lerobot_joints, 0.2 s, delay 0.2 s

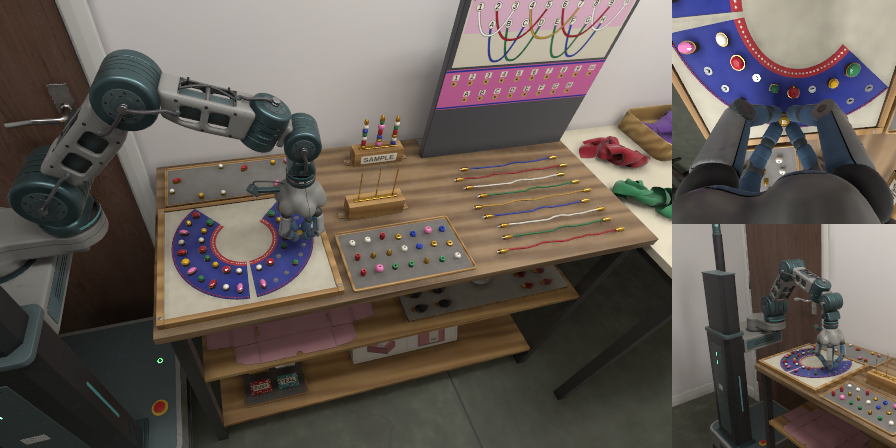R joints 91 6 36 82 0 62 -44, 5 -616 59, 0 0 -100, 61 -79 0, 15, tips 0 -17 157, 18 0 157, 0 16 157, -16 0 157. Torso joints 540. Base. Camera -612 -480 787, 63 -23 -74, -26 -96 7
{"j1.pos": 90.8, "j2.pos": 6.0, "j3.pos": 36.2, "j4.pos": 81.6, "j5.pos": -0.3, "j6.pos": 62.5, "j7.pos": -44.4, "grip.pos": 9, "thumb_x.pos": 0.0, "thumb_y.pos": -17.2, "thumb_z.pos": 157.1, "index_x.pos": 17.8, "index_y.pos": 0.0, "index_z.pos": 157.4, "middle_x.pos": 0.0, "middle_y.pos": 16.4, "middle_z.pos": 157.3, "ring_x.pos": -16.2, "ring_y.pos": 0.0, "ring_z.pos": 157.0, "t1.pos": 540.5, "forward.pos": 0.0, "left.pos": 0.0, "turn_left.pos": 0.0}

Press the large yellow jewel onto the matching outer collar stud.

{"j1.pos": 91.5, "j2.pos": 6.3, "j3.pos": 39.1, "j4.pos": 79.7, "j5.pos": -0.1, "j6.pos": 61.1, "j7.pos": -45.6, "grip.pos": 7, "thumb_x.pos": 0.0, "thumb_y.pos": -16.6, "thumb_z.pos": 156.5, "index_x.pos": 16.4, "index_y.pos": 0.0, "index_z.pos": 156.5, "middle_x.pos": 0.0, "middle_y.pos": 14.5, "middle_z.pos": 156.5, "ring_x.pos": -14.8, "ring_y.pos": 1.0, "ring_z.pos": 156.3, "t1.pos": 540.5, "forward.pos": 0.0, "left.pos": 0.0, "turn_left.pos": 0.0}
